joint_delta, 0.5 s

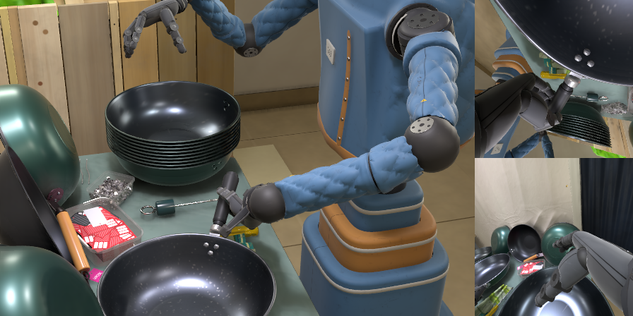R joints 40 27 -11 119 57 -75 49, 550 -127 308, 6 76 -64, 99 4 14, 96, tips 17 -13 122, 29 106 124, 6 107 125, -18 107 121. L joints 78 68 -100 94 -33 54 -60, 482 252 123, 37 -93 -6, 54 16 83, 21, tips 15 -28 123, 25 -65 124, 6 -67 124, -14 -43 56. Torso joints 302. Camera 828 1543 1008, -24 -83 -51, -96 27 1

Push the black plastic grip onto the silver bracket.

L500497500492495502498485t504474490i499513496m500515494r500500500
